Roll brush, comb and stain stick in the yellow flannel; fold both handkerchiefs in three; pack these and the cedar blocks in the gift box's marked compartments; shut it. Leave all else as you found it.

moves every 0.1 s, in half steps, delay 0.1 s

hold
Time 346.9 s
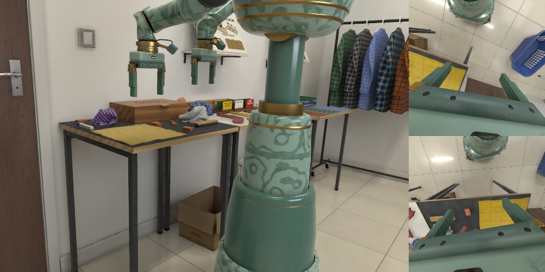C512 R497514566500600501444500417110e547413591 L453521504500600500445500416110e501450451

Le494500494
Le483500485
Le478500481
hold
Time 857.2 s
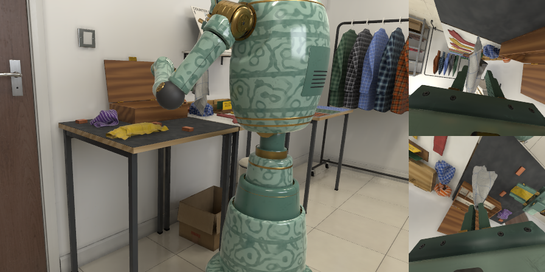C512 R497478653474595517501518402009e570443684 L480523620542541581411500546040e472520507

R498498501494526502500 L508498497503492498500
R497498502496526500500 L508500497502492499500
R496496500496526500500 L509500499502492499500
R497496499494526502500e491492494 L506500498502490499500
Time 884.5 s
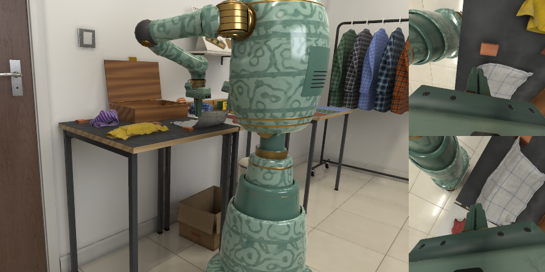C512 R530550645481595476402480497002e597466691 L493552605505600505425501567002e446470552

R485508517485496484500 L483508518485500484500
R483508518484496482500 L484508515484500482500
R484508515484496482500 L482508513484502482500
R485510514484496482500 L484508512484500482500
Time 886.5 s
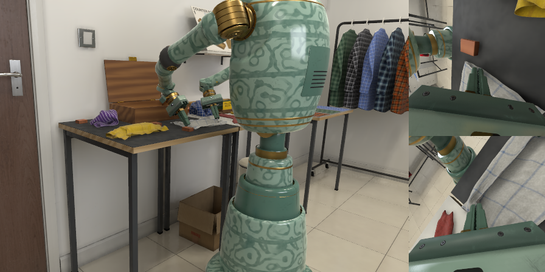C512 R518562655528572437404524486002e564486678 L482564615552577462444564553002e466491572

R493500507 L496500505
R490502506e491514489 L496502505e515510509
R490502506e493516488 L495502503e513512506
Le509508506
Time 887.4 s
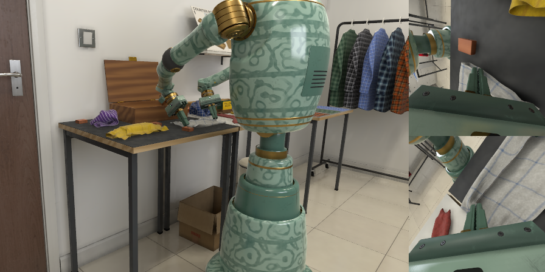C512 R516563657528572437404524486002e562488676 L481565616552577462444564553002e468492573

L502500499
R501498497 L500500500500500500497
L500498500500500500495
L502498499500500500506
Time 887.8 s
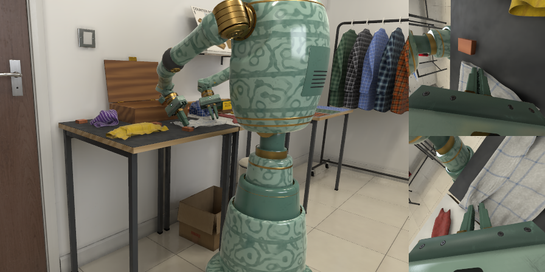C512 R516563657528572437404524486012e562488676 L481565616552577462444564553003e468492573

hold
hold
hold
R498498501501500502500 L498498501
R496498505502500503500 L496498505502500503500
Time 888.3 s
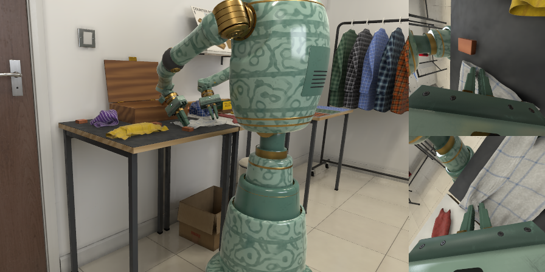C512 R516563657528572437404524486012e562488676 L481565616552577462444564553008e468492573

R491498508507502507500e513502506 L491498508507500507500e489502490
R486500511512502511500e521502511 L486500511510500512500e481502481
R484502512515502516500 L484502515515500516500e474496478
R482502516517504520500 L482500516517500520500e473490477
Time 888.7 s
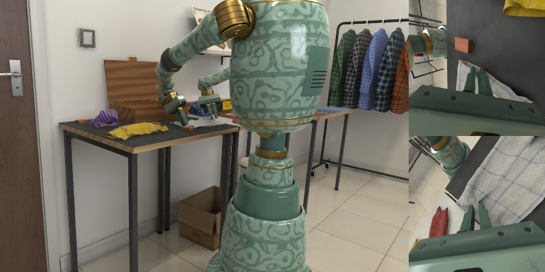C512 R514563659523577440403520488012e564488677 L479565618548581466441558556008e466492572

R480498517519504519500 L481498519520498521500e473486477
R480492517519504519500 L481496519519498519500e473486477
R480484517517506520500 L480488517517500520500e475486475
R482478516516504518500 L482482516517500520500e474482478
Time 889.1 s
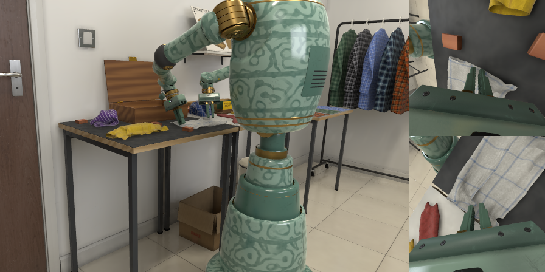C512 R509563663510587451401507492012e570485681 L475565622535591478433541562008e461490567

R489484509510502512500 L489486509512498511500
R498494501 L498496501
hold
hold
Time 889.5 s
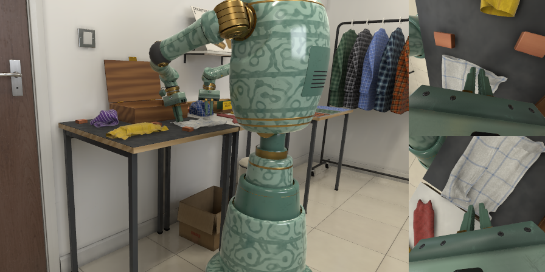C512 R507560665501591458400498494012e574483683 L472562624526596486429529565008e457487563

R501498502504494502522 L500498500500502500520
R499494503506484506500 L498498501501500502500
R498492504508476509500 L496496505502500503500
R495490503509470511500 L494496506503500505500
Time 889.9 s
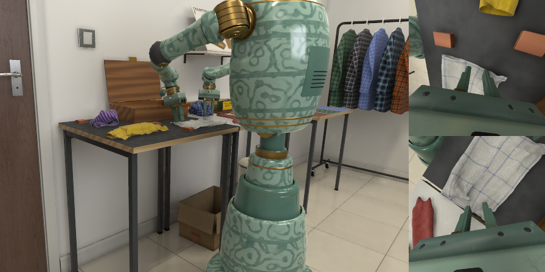C512 R507559665501592460401496489034e574483684 L472562625526596486429528565028e457487563

R494490506510466512500 L496494505503500505500
R494490506512466511500 L496494505503500505500
R496490505512466511500 L496496505503500505500
R495490503510466512500 L496496505503500505500
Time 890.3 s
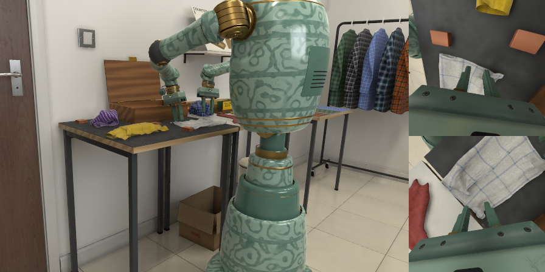C512 R505557667502595468407490464034e573481684 L471561626522597488428524566028e457486563

R494490506511466514500 L496494505502500503500
R494492506511466514500 L496494505502500503500
R494494506510468512500 L495494508503500505500
R493496504509468511500 L495496508503500505500
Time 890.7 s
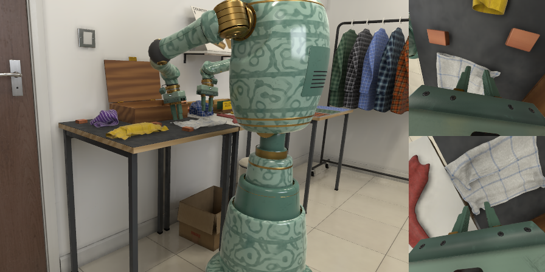C512 R504555668500597476421485440034e574481684 L470560627519598490428521566028e456485563

R493496504508466509500 L496496505503500505500
R495496503507464507500 L496494505503500505500
R497498502505464504500 L496494505503500505500
R499500503505462504500 L496496505503500505500
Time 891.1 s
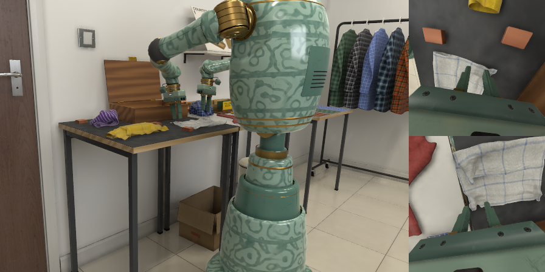C512 R502554669498598482441484421034e573481684 L468559629515599493427516566028e456484564

R499500503505462504500 L494498506503500505500
R497498502504464502500 L496496505503500505500
R497498502504464502500 L496496505502500503500
R498500504505464504500 L494498506502500503500
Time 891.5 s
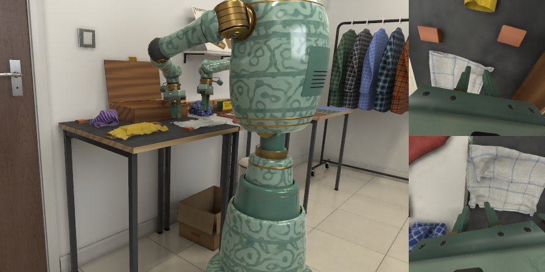C512 R502555670501599485467486407034e572482683 L467559630511599495426512567028e456484564

R498500504505464504500 L495498508502500503500
R498500504504462502500 L497496507502500503500
R498502504504462502500 L496498505502500503500
R495502503505464504500 L494500506500500504500
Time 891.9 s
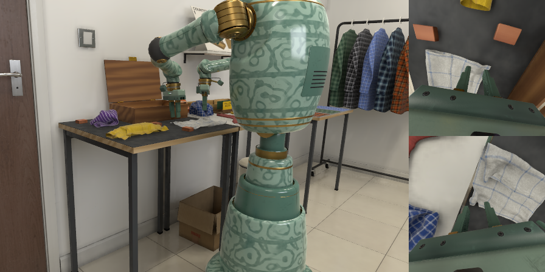C512 R501555671502599488495488401034e570483682 L466558632509600496426509567028e456483564

R495502503505464504500 L494500506500500504500
R498502504504464502500 L494498506503500505500
R498502504504464502500 L494498506
R498500504505464504500 L494500506502500503500
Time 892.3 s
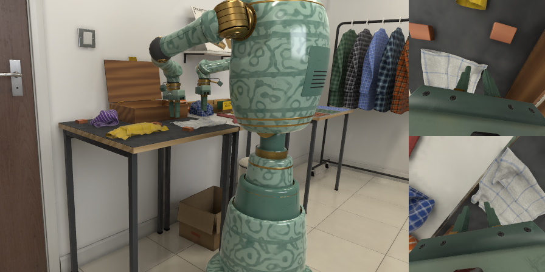C512 R500555672503600492523492403034e569484681 L465559633506600497426506567028e457483565

R498500504505462504500 L494500506502500503500
R496502505504462502500 L494500506500500504500
R495502503504464502500 L494500506500500504500
R495502503505464504500 L494500506502500503500
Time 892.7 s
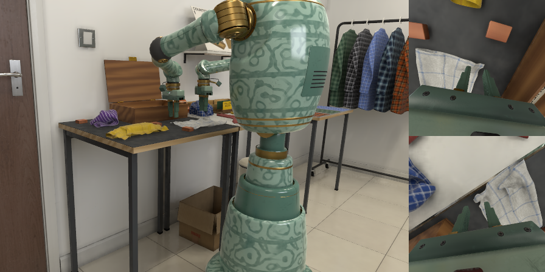C512 R499556673502600496550495414034e569485681 L463559634503600498426503567028e457483566

R497500502503468505500 L496500505502500503500
R498500501502474503500 L498500504502500503500
R498500501503480501500 L498500504
R498500501503486501500
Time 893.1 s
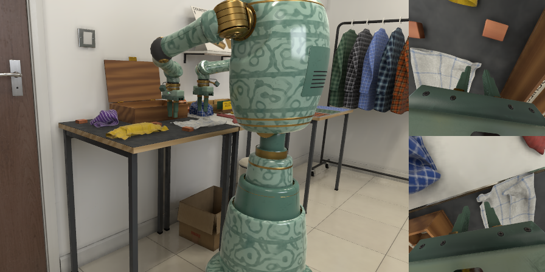C512 R499556674500600499570499429034e569486681 L462559636500600500426501567028e458483567

R500500500501492502500
L500498500
hold
hold
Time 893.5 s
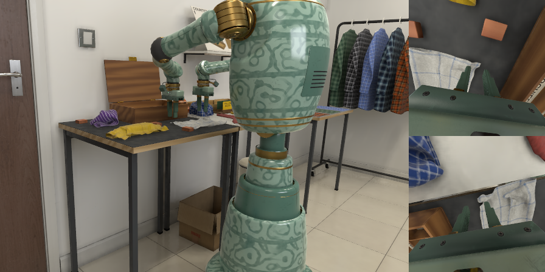C512 R498557674500600500575500434034e569486680 L462559636500600500426500567028e458483567

R502504499500500500504 L500504500501500502500
R505510497 L501508497
R508518495 L501514497
R511522495e507504500 L501516497
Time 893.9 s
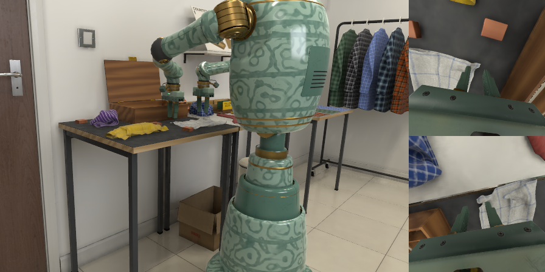C512 R499558673500600500575500434038e569487680 L462560636500600500426500567028e458484567

R508526495501500502500 L501518497
R505526497 L499518498501500502500
R503524498 L500516500
R502520499 L502514499
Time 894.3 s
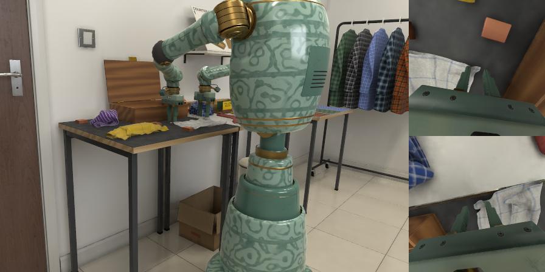C512 R500564673499600500575501434038e570489680 L462564636499600501426499567028e459486567

R500516500 L502510499
R500510500 L500506500
hold
hold
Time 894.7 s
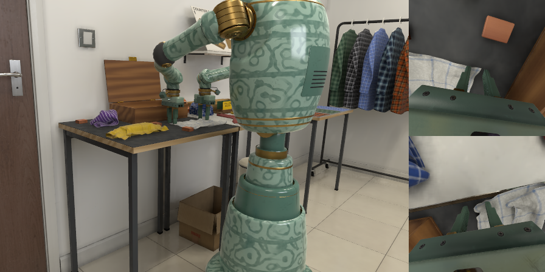C512 R500567673499600500575501434038e570491679 L462567636499600500426499567028e460488567

hold
R500500500 L502500499
R500502500 L502502499
R501504497
L500502500
R500502500 L500504500
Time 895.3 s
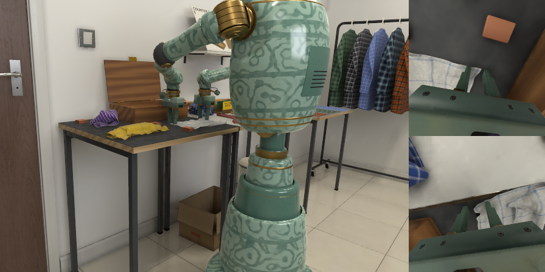C512 R500568673499600500575501434038e570491679 L462567636499600501426499567028e460488567

R500504500 L499504498
L501502497
hold
L500502500
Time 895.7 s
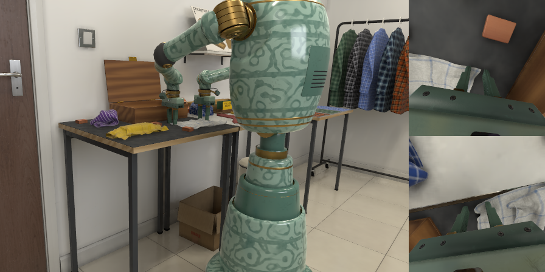C512 R500568673499600500575501434038e570491678 L462568636499600501426499567028e461488567

hold
hold
R502502499500500500497 L499502498500500500497
L500502500500500500496
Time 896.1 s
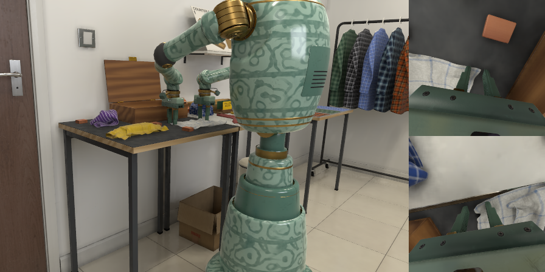C512 R500568673499600500575501434038e570491678 L462568636499600501426499567028e461488568

L500502500500500500497
R500502500500500500497
L499502498500500500497
R500502500500500500497
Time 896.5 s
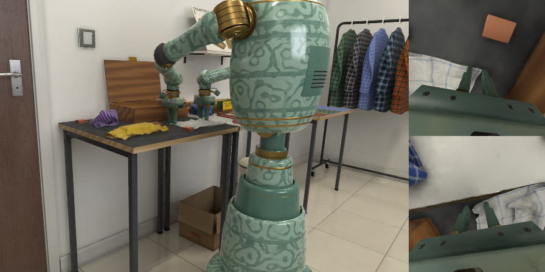C512 R500568673500600500575500434032e570491678 L462568636499600500426499567022e461488568

L500504500500500500497
R500502500501500502497
L502502499501500502497
R503502501500500500497
